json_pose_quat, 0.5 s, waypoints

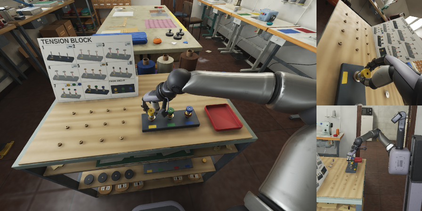R 452 -20 92, 0 -1 -100, 63 77 0, 21, tips 13 23 104, 19 56 105, 6 56 105, -8 34 49. Base. Head -7 47. Camera 129 -11 472, 68 -8 -73, -12 -99 0
{"arm": {"position": [0.452, -0.020, 0.092], "rotation": [0.001, 0.336, 0.942, -0.003], "gripper": 0.021, "thumb": [0.013, 0.023, 0.104], "index": [0.019, 0.056, 0.105], "middle": [0.006, 0.056, 0.105], "ring": [-0.008, 0.034, 0.049]}, "base": [0.000, 0.000, 0.000], "head": [-0.119, 0.819]}

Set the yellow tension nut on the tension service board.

{"arm": {"position": [0.452, -0.021, 0.102], "rotation": [0.003, 0.234, 0.972, 0.008], "gripper": 0.006, "thumb": [0.014, 0.035, 0.101], "index": [0.019, 0.049, 0.103], "middle": [0.005, 0.049, 0.102], "ring": [-0.008, 0.035, 0.048]}}
